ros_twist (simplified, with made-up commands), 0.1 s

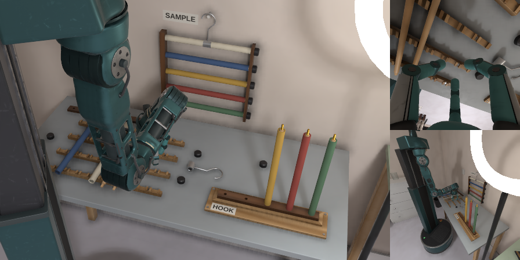R 224 261 796, 0 0 -100, 84 -54 0, 41, tips 0 -29 152, 25 14 152, -25 15 152. Base. Camera 43 -745 1759, 23 73 -64, 96 -28 2

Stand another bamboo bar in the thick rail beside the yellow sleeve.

twist: {linear: {x: 0.000, y: 0.000, z: 0.000}, angular: {x: 0.00, y: 0.00, z: 0.00}}
gripper: {position: 0.042}
thumb: {thumb_x: 0.000, thumb_y: 0.000, thumb_z: 0.000}
index: {index_x: 0.000, index_y: 0.000, index_z: 0.000}
middle: {middle_x: 0.000, middle_y: 0.000, middle_z: 0.000}
cmd_vel: {linear: {x: -0.021, y: 0.000}, angular: {z: 0.00}}
